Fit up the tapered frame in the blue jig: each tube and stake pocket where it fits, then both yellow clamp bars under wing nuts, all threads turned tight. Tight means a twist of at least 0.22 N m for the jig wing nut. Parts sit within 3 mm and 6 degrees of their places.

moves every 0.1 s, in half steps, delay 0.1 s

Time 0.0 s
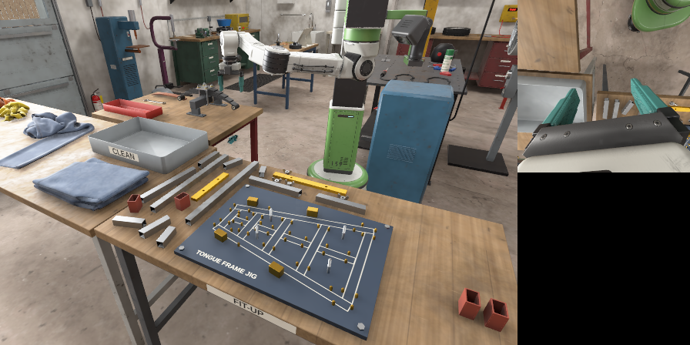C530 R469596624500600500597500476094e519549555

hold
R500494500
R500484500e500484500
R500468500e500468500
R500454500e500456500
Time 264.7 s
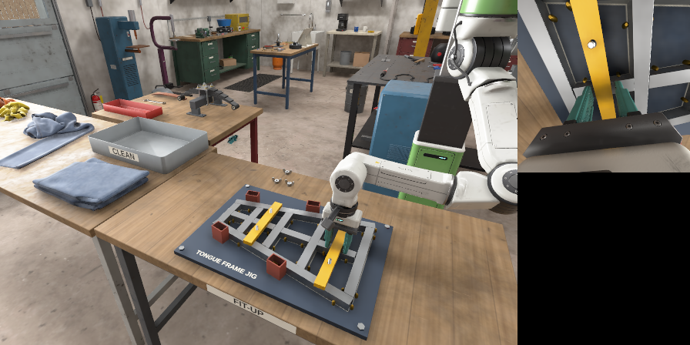C530 R556652408500600500412500548044e640590388

hold
hold
R502486501
R501470504500502500497
R496450520500506500500
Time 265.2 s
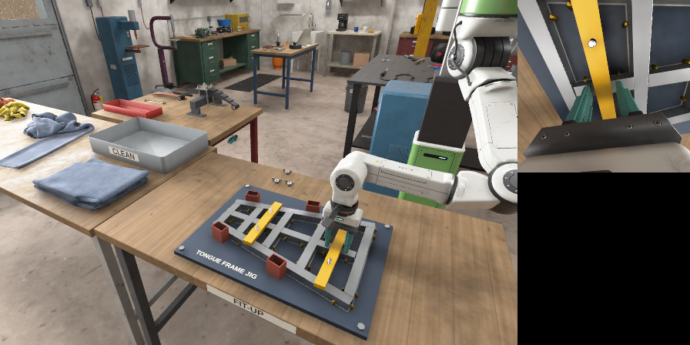C530 R556650408500600500412500548044e640590388

R492440541501514498500
R485450573501524498500
R482472597500534500500
R480488611500540500500
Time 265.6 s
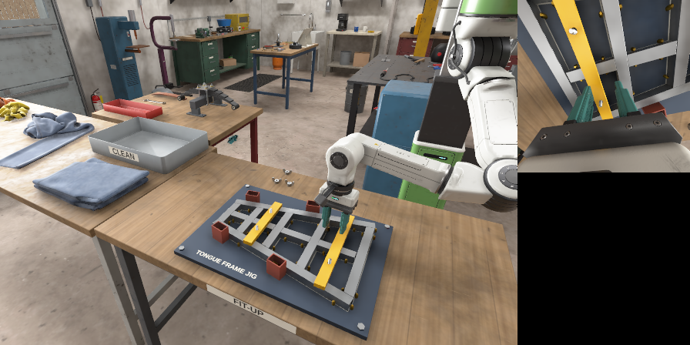C530 R554640419500600500419500559041e635587386

R480496613500540500500
R478500612500540500500
R478500612502540501500
R480500613502540501500e424506540
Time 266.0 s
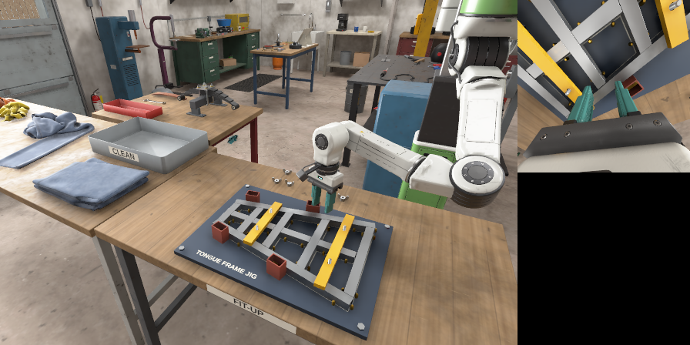C530 R550640442500600500440501580041e620587390

R480500613500538500500e423506549
R480500613500538500500
R478498610500540500500
R478498610502540501500
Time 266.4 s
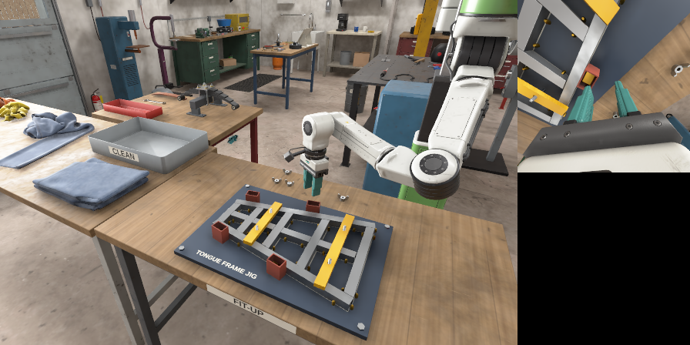C530 R546640465501600500464501593041e604587400

R478498612502540501500
R480500613502538501500
R480500613500538500500
R480498611499540502500
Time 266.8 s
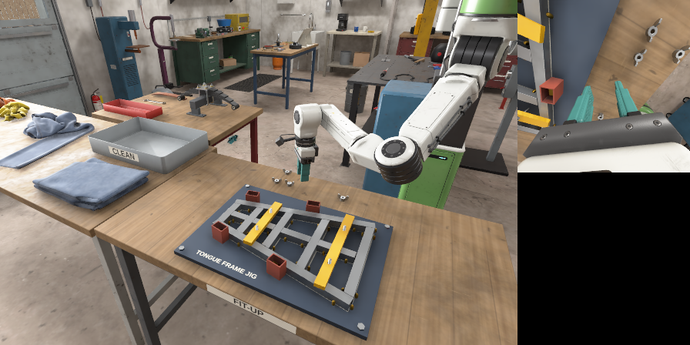C530 R541640488501600500492500600041e588585413

R480498613501540502500
R480500613502540501500
R478502610502538501500
R479506606500536500500
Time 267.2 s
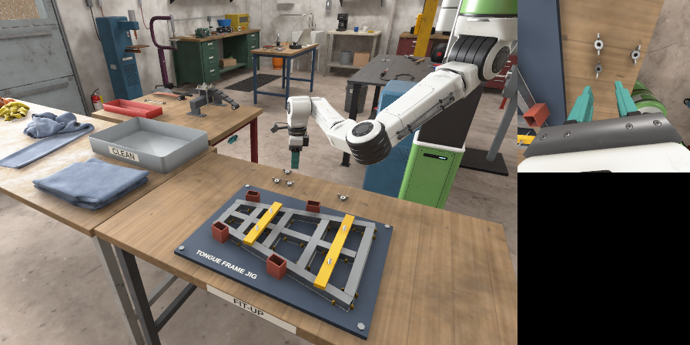C530 R537640508500600500517500599041e574580431

R482510597502534501500
R486516575502528501500
R490520549501518502500
R495518526499508502500
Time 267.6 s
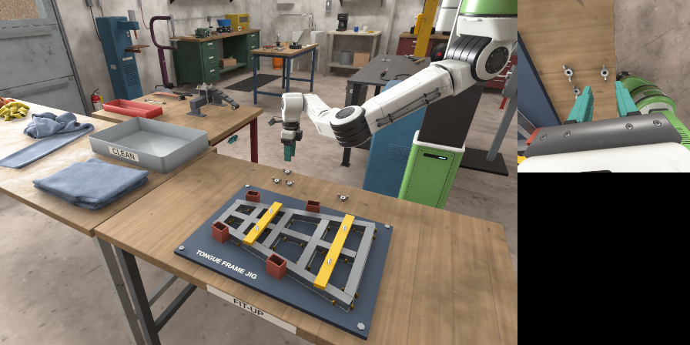C530 R534642528501600500540500592041e567576450

R498510508500504500500
R500504500
hold
R500500500
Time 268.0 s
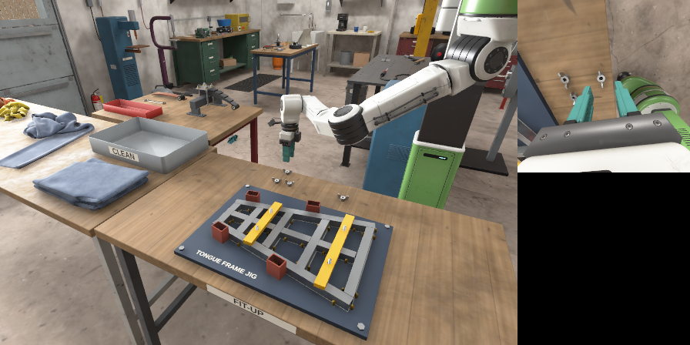C530 R533644531500600500544500590041e567577453

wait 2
R499506498
R497518495
R498536493
R498550493
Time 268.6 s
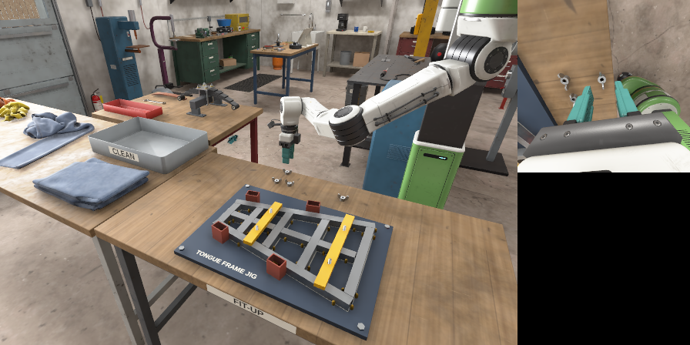C530 R532647531500600500544500590041e567577453

R499556496
R501552498
R500542500
R501532498
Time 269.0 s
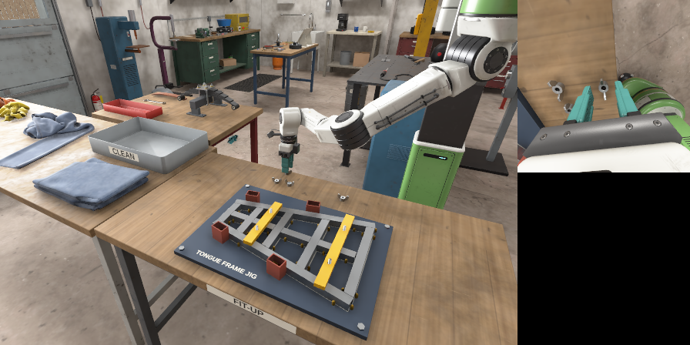C530 R532657530500600500544500590041e569581455

R500518500
R500508500
hold
hold
